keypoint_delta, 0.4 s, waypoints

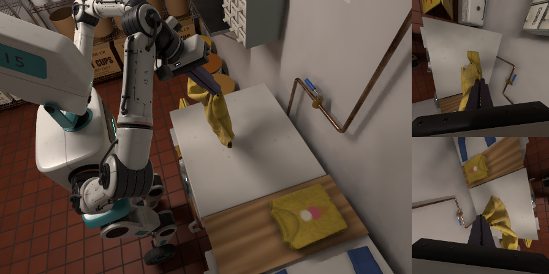R -29 470 488, 48 86 13, -87 46 17, 3. L -121 588 756, 56 82 -14, 74 -42 54, 3. Base. Camera 947, -9 82 57, 99 11 0

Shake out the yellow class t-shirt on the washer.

R489504492503498509495504497 L489473504493507514498505523 B500500500
